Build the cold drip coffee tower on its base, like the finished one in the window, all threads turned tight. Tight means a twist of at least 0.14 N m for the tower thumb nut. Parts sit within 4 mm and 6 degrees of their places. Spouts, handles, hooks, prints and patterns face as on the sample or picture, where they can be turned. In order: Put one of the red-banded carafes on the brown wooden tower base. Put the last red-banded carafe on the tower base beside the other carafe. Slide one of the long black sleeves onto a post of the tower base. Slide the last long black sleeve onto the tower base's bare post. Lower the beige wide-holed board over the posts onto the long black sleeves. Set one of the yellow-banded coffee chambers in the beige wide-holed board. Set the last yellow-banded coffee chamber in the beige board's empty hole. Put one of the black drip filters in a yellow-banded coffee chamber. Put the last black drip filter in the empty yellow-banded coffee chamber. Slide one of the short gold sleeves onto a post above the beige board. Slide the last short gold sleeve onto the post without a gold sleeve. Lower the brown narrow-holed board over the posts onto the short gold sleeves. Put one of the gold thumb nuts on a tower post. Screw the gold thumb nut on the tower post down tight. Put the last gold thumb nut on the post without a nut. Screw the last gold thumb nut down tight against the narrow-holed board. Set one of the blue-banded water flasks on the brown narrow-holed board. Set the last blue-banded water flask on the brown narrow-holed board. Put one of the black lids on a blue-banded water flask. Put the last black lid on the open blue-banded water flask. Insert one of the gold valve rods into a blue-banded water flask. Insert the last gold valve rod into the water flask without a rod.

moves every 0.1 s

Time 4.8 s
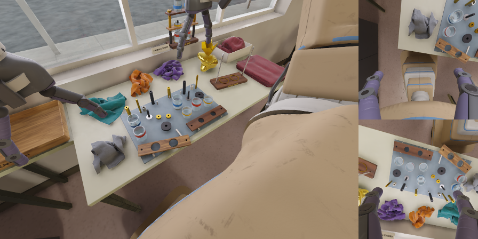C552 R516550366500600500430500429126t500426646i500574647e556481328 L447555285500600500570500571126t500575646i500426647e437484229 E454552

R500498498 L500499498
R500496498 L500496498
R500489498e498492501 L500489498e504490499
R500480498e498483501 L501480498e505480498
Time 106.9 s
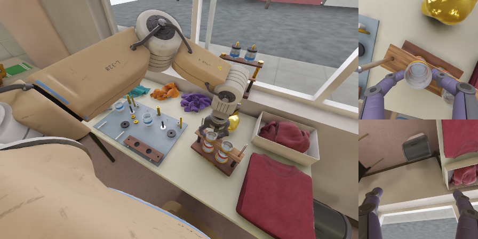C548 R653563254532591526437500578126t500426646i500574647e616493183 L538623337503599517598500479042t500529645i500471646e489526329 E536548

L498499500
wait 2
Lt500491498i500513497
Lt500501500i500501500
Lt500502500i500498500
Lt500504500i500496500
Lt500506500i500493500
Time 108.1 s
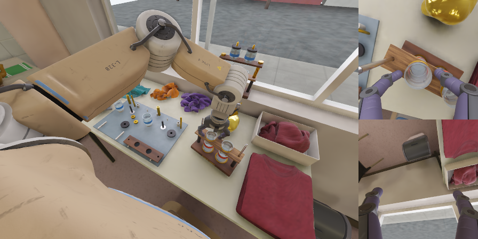C548 R653563254532591526437500578126t500426646i500574647e616493183 L538623337503599517598500479059t500538646i500463646e489526329 E536548

L498489500
L497478501500499500500i500500501
L496466502
L493457505501499500500t500488500i500512500
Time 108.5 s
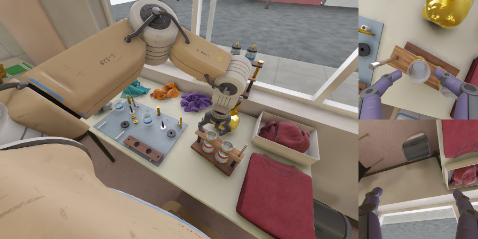C548 R653563254532591526437500578126t500426646i500574647e616493183 L537615337503599517598500479059t500538646i500462647e487521329 E536548

L487451511501498500500i500512500
L478456520501497500500t500488501i500512500
L468468530501496500500t500499500i500503500
L461485535502495500500t500493498i500511497
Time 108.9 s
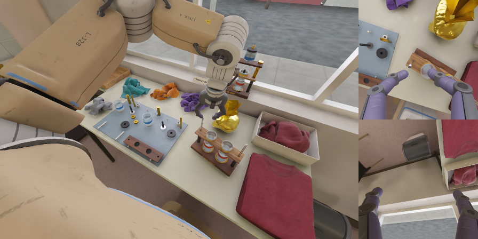C548 R653563254532591526437500578126t500426646i500574647e616493183 L529598345503598519599500483035t500525646i500474647e476510332 E536548

L457499537502495500500t500497499i500503499e467498514
L456510537502495500500t500491498i500512497e467504514
L455515536502494500500t500499501i500500501
L454518533502494500500t500497500i500506499
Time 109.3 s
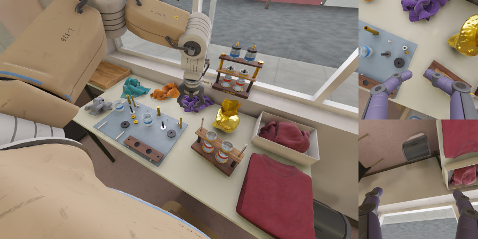C548 R653563254532591526437500578126t500426646i500574647e617493183 L512601361502598522600500491020t500519645i500483645e461511338 E536548

L455517532503495500500t500502501i500498501
L454518531503495500500i500497502
L453518529503495500500t500502501i500496502e466519508
L452517528503495500500e465525507
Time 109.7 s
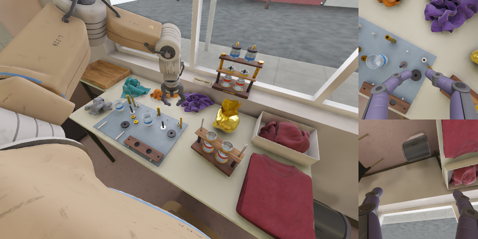C548 R653563254532591526437500578126t500426646i500574647e617493183 L493609374500597525600500498024t500521646i500480647e446517342 E536548

L452517527502495500500i500499500e465524504
L450518527502495500500e466522501
L451517525503495500500e469522499
L449517524503495500500
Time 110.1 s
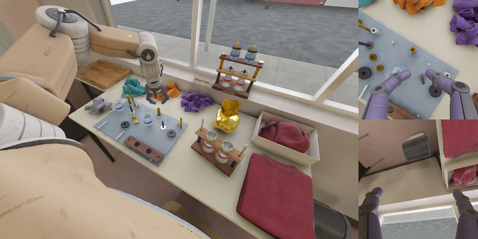C548 R653563254532591526437500578126t500426646i500574647e617493183 L473617386498596528600500506026t500522646i500479647e431527342 E536548

L450516522503495500500e471520495
L449516521503495500500
L448517519502495501500
L449516518503495501500
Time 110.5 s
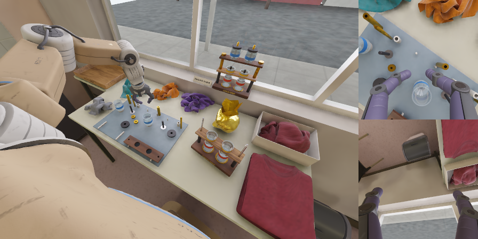C548 R653563254532591526437500578126t500426646i500574647e617493183 L452624395496595530599500513026t500521646i500479647e420533340 E536548

L450516517503495500500
L456514513503496500500
L462512510502497500500
L471508507502497500500
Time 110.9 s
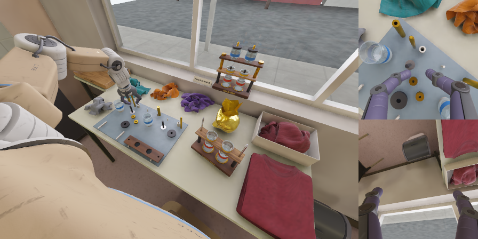C548 R653563254532591526437500578126t500426646i500574647e617493183 L433631402494594533598500519026t500521646i500479647e414538337 E536548

L481504504
L489502501
L496499500
hold
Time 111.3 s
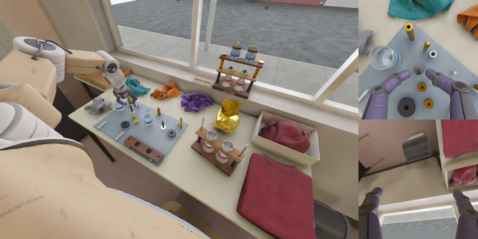C548 R653563254532591526437500578126t500426646i500574647e617493183 L427633403494594533598500520026t500521646i500479647e412539336 E536548

hold
hold
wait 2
L502498498
hold
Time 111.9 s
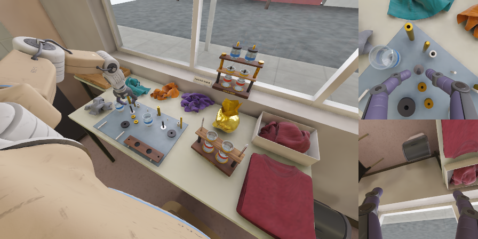C548 R653563254532591526437500578126t500426646i500574647e617493183 L428633403493594533598500520026t500521646i500479647e412539336 E536548

L502498498
hold
hold
L499501499
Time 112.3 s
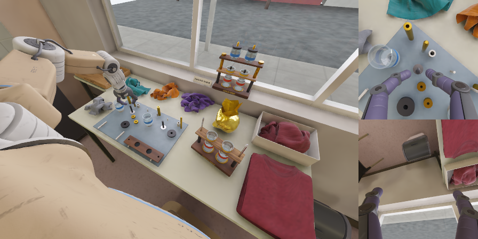C548 R653563254532591526437500578126t500426646i500574647e617493183 L428633403494594534598500520026t500521646i500479647e412539336 E536548

L499505499
L499509499
L500511499t500495500i500505500
L500510499
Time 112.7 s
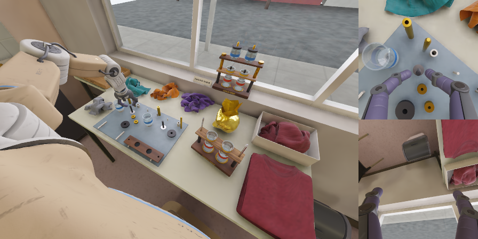C548 R653563254532591526437500578126t500426646i500574647e617493183 L428637403493594533598500520022t500519646i500481647e414541337 E536548

L500506499t500495500i500505500
L500502499t500495500i500505500
L500500499t500495500i500505500
Lt500495500i500505500
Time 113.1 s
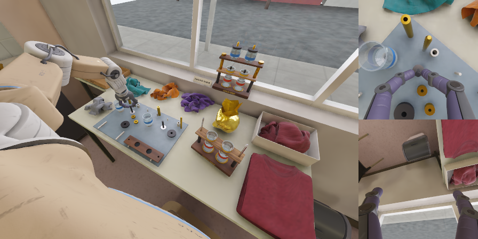C548 R653563254532591526437500578126t500426646i500574647e617493183 L428639403493594533598500520010t500513646i500487647e415542337 E536548

Lt500495500i500505500
Lt500499500i500501500
Lt500494497i500510496
Lt500488494i500519491
Lt500484492i500524487
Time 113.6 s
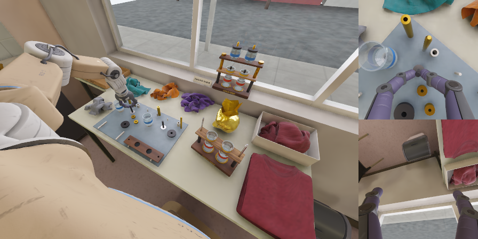C548 R653563254532591526437500578126t500426646i500574647e617493183 L428639403493594533598500520006t500511646i500489647e415542337 E536548

L500497499
L500493498i500524488
L501487498t500485493
L504478496500501500500
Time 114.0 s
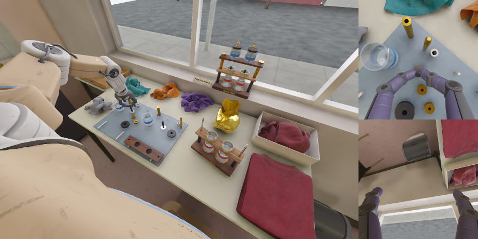C548 R653563254532591526437500578126t500426646i500574647e617493183 L428637403493594534598500520005t500510645i500489646e414541337 E536548

L509470493500502500500
L517465487500505501500
L526463482500507501500
L535466477499510500500
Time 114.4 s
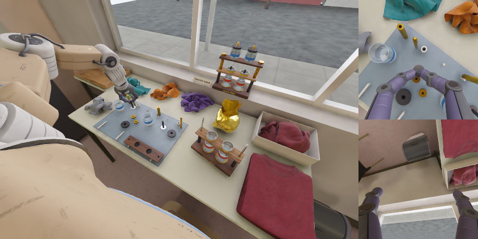C548 R653563254532591526437500578126t500426646i500574647e617493183 L435624399495594534599500514005t500510645i500489646e409535334 E536548

L541468473499512500500
L543472471499512500500
L545473470500513500500
L546476470499513500500
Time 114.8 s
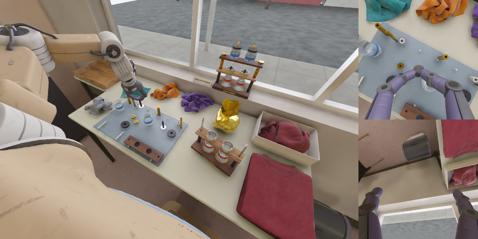C548 R653563254532591526437500578126t500426646i500574647e617493183 L452612388501594535600500496005t500510645i500489646e409531334 E536548

L546478469499513500500
L547479469499514500500
L547479469499514500500e526479509
L547479468499514500500e530475508
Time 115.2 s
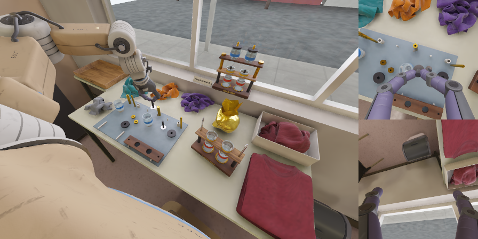C548 R653563254532591526437500578126t500426646i500574647e617493183 L472604375508594534597500477005t500510645i500489646e417526338 E536548

L546478469499513500500e532472506
L546479469499513500500e534476505
L546479470499514499500e535477502
L545480470499514499500e536474498
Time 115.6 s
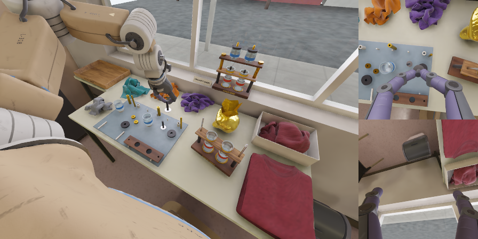C548 R653563254532591526437500578126t500426646i500574647e617493183 L491595363514594531591500458005t500510645i500489646e431515339 E536548

L545479470500513500500e538476497
L546478469500513500500e540478495
L546479469499514500500
L546482470499514499500
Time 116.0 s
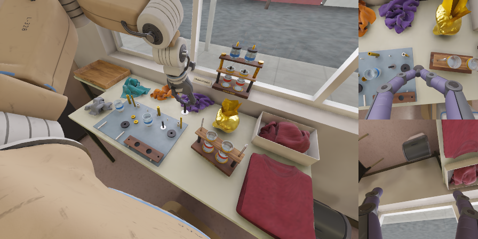C548 R653563254532591526437500578126t500426646i500574647e617493183 L510587350519594528581501442005t500510645i500489646e446505337 E536548

L547486469500514499500
L546495470500514499500
L547504469500514500500
L546514469499514500500
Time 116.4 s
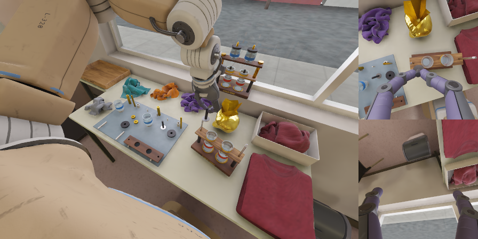C548 R653563254532591526437500578126t500426646i500574647e617493183 L530585337524594523568501427005t500510645i500489646e464503334 E536548

L544521470499513499500e543512490
L540526474500512499500
L534529478500511499500
L524531484500508499500
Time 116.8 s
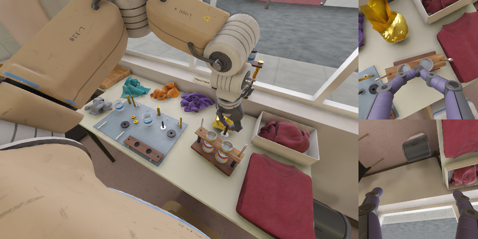C548 R653563254532591526437500578126t500426646i500574647e616493183 L548595326527594518554500416005t500510645i500489646e480509329 E536548

L514530490500505498500e517526500
L505523496e509520502
L501515498500501499500e505514502
L499506499
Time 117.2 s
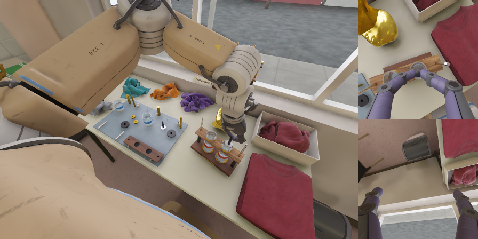C548 R653563254532591526437500578126t500426646i500574647e616493183 L552606323529594516550500413005t500510645i500489646e485517329 E536548

hold
hold
L498499500
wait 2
L498499500
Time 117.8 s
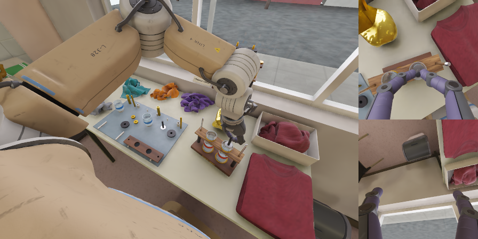C548 R653563254532591526437500578126t500426646i500574647e616493183 L552606323530594517550500413005t500510645i500489646e486517329 E536548

L497499501
hold
hold
hold
L498502499
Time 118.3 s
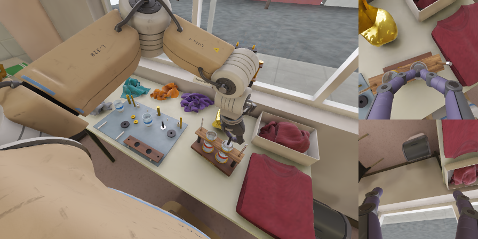C548 R653563254532591526437500578126t500426646i500574647e616493183 L552607324530594517550500413005t500510645i500489646e485517329 E536548

L499506499501500501500
L499509499
L499509499501500501500
L499509500501500500500
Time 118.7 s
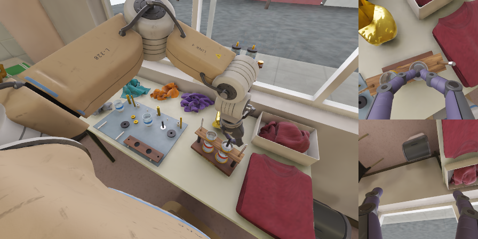C548 R653563254532591526437500578126t500426646i500574647e616493183 L552610323528594517550501413005t500510645i500489646e487520329 E536548

L499510500
L498513500
L499514500
L499513499
